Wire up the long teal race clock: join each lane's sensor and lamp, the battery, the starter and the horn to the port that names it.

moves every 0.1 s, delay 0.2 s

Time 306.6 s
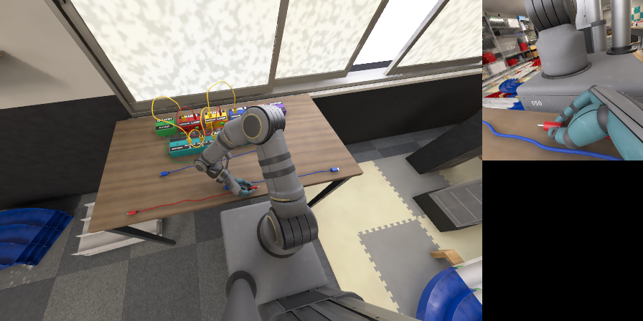C558 R510654314583553517520500402001t514530604i513550606m505536558e513572321

R500470501t500506498i501493498m500500497
R501481500t500508498i501491497
Rt501510497i502490497m500501498
R501498500500500500500t500508498i501493498
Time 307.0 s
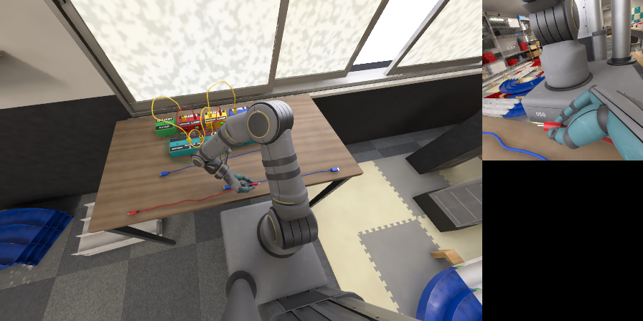C558 R510645313583553517520500402002t513529604i513550606m506537555e516565316

hold
hold
R501497506499503506500t500507498m500500501
R501494511498507513500
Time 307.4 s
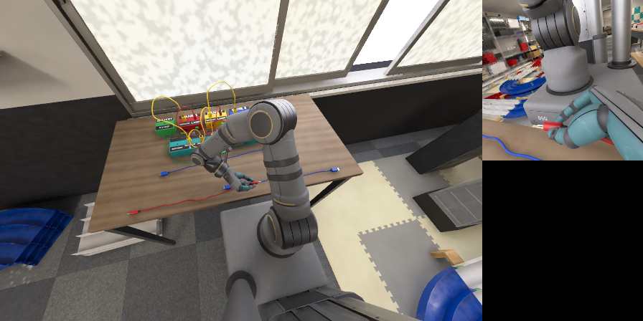C558 R510643313583553517520500402002t513529605i513550606m506537553e516564315

R502491518497512521500
R503491522497515526500i501493498m500500501
R504490525498516529500
R504490526499517531500t501506498
